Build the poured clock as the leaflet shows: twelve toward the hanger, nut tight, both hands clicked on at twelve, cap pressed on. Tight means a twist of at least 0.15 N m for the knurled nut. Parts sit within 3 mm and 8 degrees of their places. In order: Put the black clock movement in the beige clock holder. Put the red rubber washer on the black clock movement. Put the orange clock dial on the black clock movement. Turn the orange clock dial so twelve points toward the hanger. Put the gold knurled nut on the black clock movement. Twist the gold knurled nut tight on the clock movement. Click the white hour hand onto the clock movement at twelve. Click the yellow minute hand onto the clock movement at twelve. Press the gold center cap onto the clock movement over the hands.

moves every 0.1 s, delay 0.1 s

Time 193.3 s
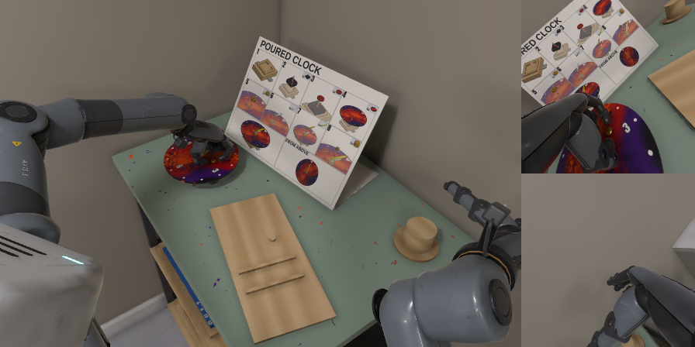C543 R580606354505515599597521492096t517487622i529606623m506607625r482607621e554655243 L466682461500600500415500447012t517473608i526433609m506456574r487460567e404599380

hold
Lt500495500i499505500
hold
Li499506500
Li499506500
Li499506500
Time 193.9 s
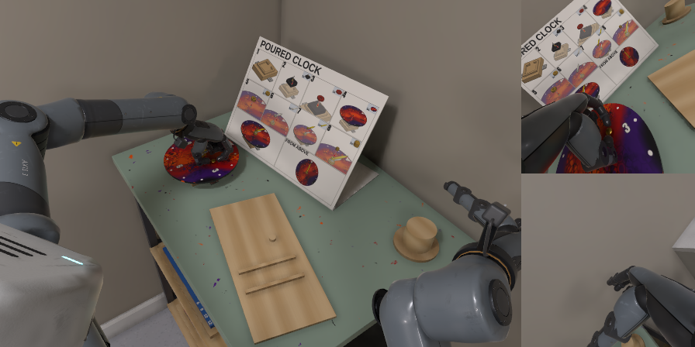C543 R580606354505515599597521492096t517487622i529606623m506607625r482607621e554655243 L466682461500600500415500447005t517469608i525438609m506456574r487460567e404599380

Lt500499500i499506500
Lt501497500
Lt501499499i500502498
Lt501497498i500503497m500500497r500500497
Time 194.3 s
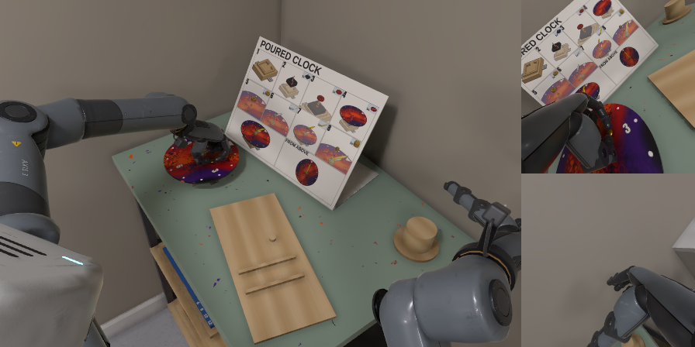C543 R580606354505515599597521492096t517487622i529606623m506607625r482607621e554655243 L467682461500600500415500447002t517468608i525444610m506456574r487460567e404599380

hold
Lt501495498i500504498m500500497r500500497
Lm500500497r500500497
Lm500500497r500500497
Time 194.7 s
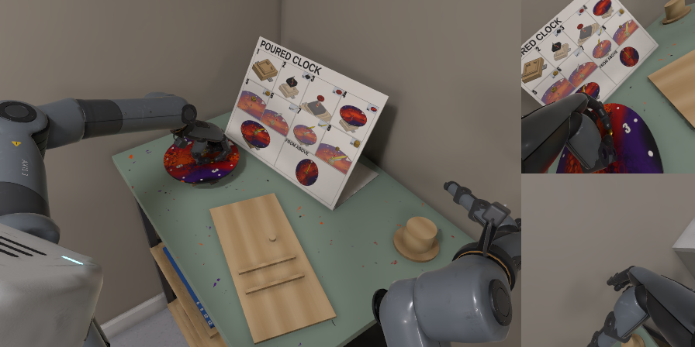C543 R580606354505515599597521492096t517487622i529606623m506607625r482607621e554655243 L466682461500600500415500447001t517468607i525445609m506456572r487460564e404599380

Lm500500497r500500497
hold
L500499500m500500497r500499498
L500496500
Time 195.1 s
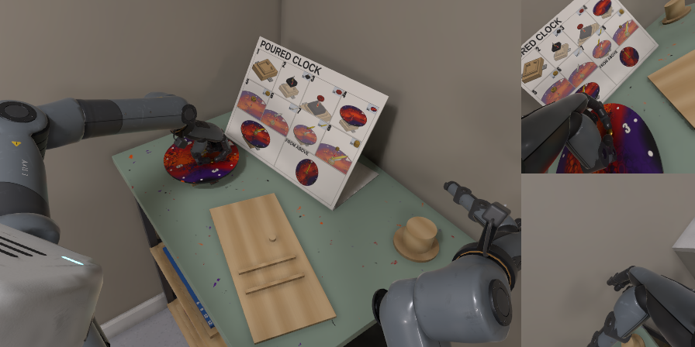C543 R580606354505515599597521492096t517487622i529606623m506607625r482607621e554655243 L466682461500600500415500447001t517468607i525444609m506456568r487460560e404599380

L500493500
L500490500m500499499r500499499
L500488500
L500487500
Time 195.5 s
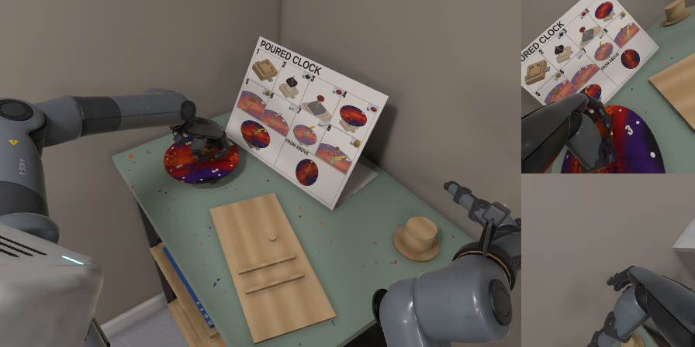C543 R580606354505515599597521492096t517487622i529606623m506607625r482607621e554655243 L466679461500600500415500447001t517468607i525445609m506455566r487458559e403598380

L500487500
L500490500
L500495499
hold
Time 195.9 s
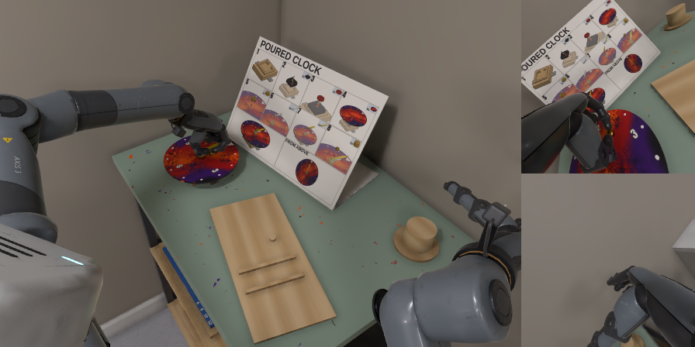C543 R580606354505515599597521492096t517487622i529606623m506607625r482607621e554655243 L466674461500600500415500447001t517468607i525445609m506455565r487458558e402595379

L500500500
hold
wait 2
L490498508
L481496516
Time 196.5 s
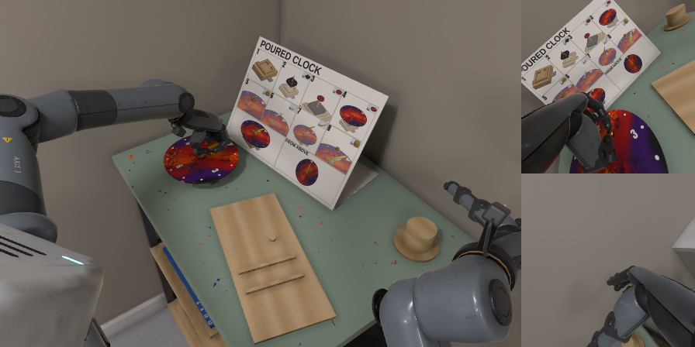C543 R580606354505515599597521492096t517487622i529606623m506607625r482607621e554655243 L466674461500600500415500447001t517468607i525445609m506455565r487458558e402595379

L480497517
L484500512
L492501507
L498500502
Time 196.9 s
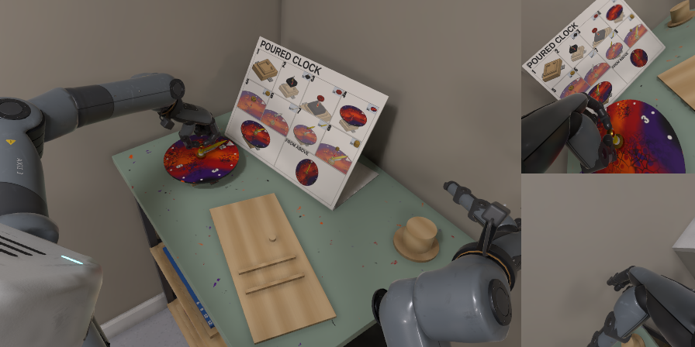C543 R579606354505516599597521492096t517487622i529606623m506607625r482607621e554655243 L459673467500600500415500447001t517468607i525445609m506455565r487458558e403597380

L500499500
hold
hold
hold
hold
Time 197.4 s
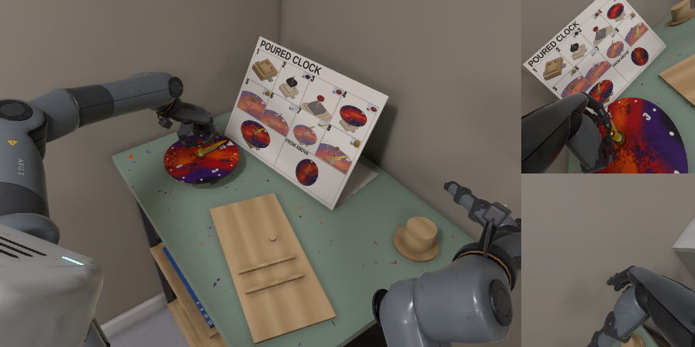C543 R579606354505515599597521492096t517487622i529606623m506607625r482607621e554655243 L458673468500600500415500447001t517468607i525445609m506455565r487458558e404598380

hold
L500501500
L500503501
L500503500
L500503500
hold
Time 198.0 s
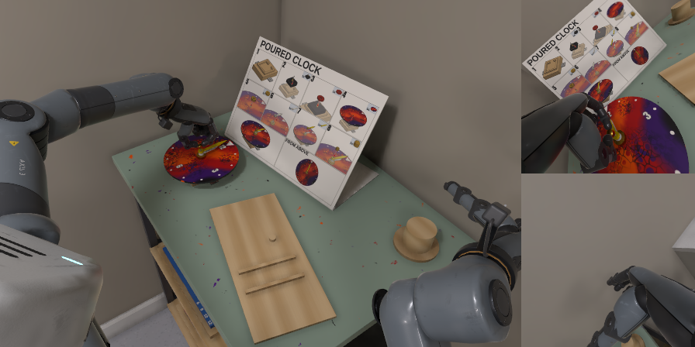C543 R580606354505515599597521492096t517487622i529606623m506607625r482607621e554655243 L458674468500600500415500447001t517468607i525445609m506455565r487458558e404599380

hold
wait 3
L500501500
hold
L500501499
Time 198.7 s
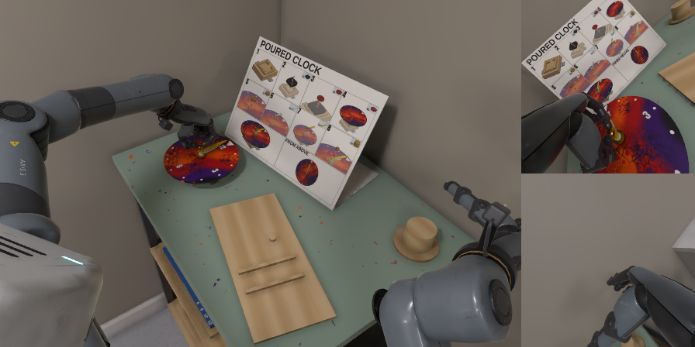C543 R580606354505515599597521492096t517487622i529606623m506607625r482607621e554655243 L458675468500600500415500447001t517468607i525445609m506455565r487458558e404599380

L500502499
L500502500
L500502500
hold
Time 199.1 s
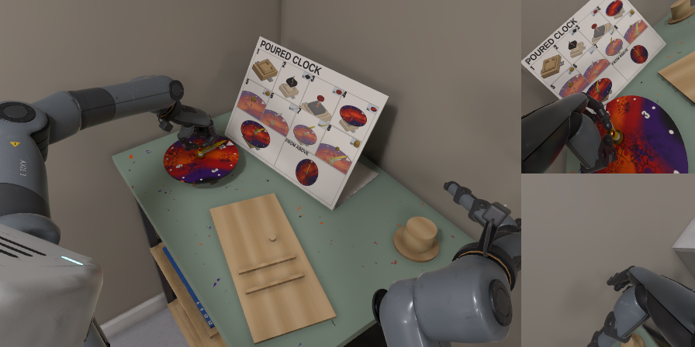C543 R580606354505515599597521492096t517487622i529606623m506607625r482607621e554655243 L458676468500600500415500447001t517468607i525445609m506455565r487458558e404599380

L500502500t500496499
hold
hold
hold
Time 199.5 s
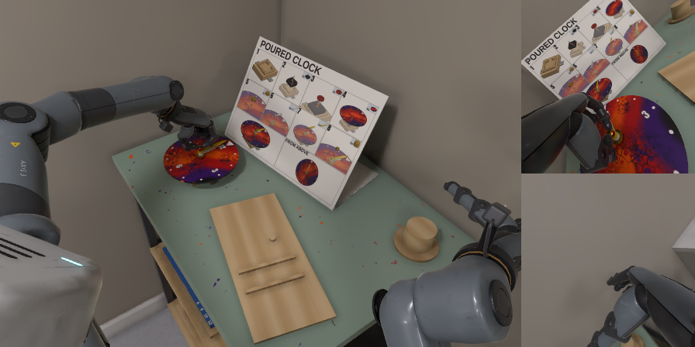C543 R580606354505515599597521492096t517487622i529606623m506607625r482607621e554655243 L458676468500600500415500447001t517467607i525445609m506455565r487458558e404599380

hold
L500501501
hold
hold
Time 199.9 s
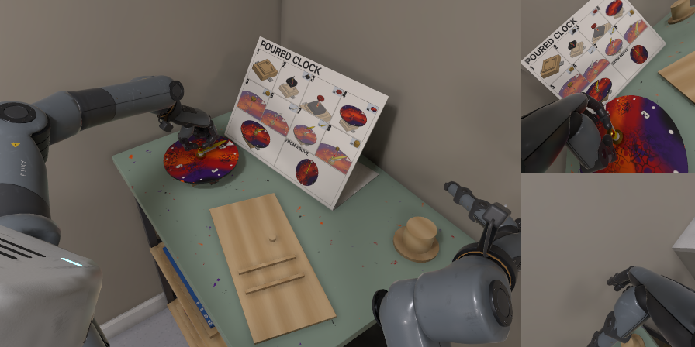C543 R580606354505515599597521492096t517487622i529606623m506607625r482607621e554655243 L458676468500600500415500447001t516467607i525445609m506455565r487458558e404599380

L500501501
L501501502
hold
L500501502
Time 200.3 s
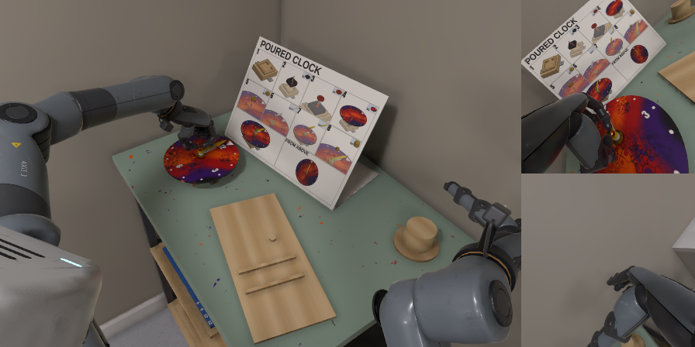C543 R579606354505515599597521492096t517487622i529606623m506607625r482607621e554655243 L458676468500600500415500447001t516468607i525445609m506455565r487458558e405600380

hold
L500502501
hold
hold
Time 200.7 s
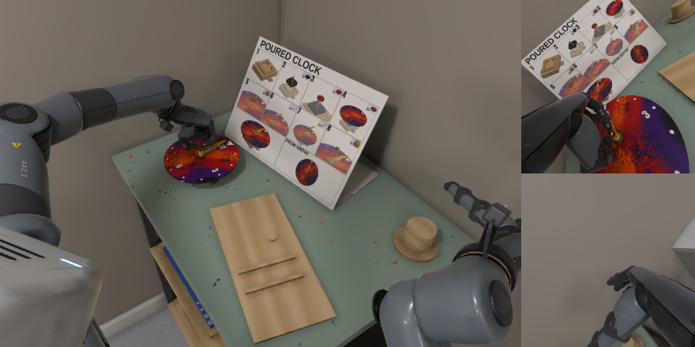C543 R579605354505515599597521492096t517487622i529606623m506607625r482607621e554655243 L458676468500600500415500447001t516468607i525445609m506455565r487458558e405600380

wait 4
L500501501
L500500501
hold
hold
L500500501
